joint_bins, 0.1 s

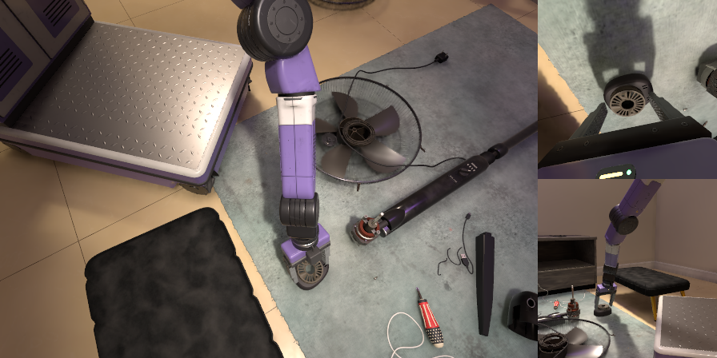R joints 20 44 108 35 -52 -28 -40, 708 -391 58, 23 -24 -94, 72 69 0, 88. Torso joints 17. Camera 641 -551 872, -12 43 -89, 97 24 -1

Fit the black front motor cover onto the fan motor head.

128 128 128 128 129 128 128 204 128
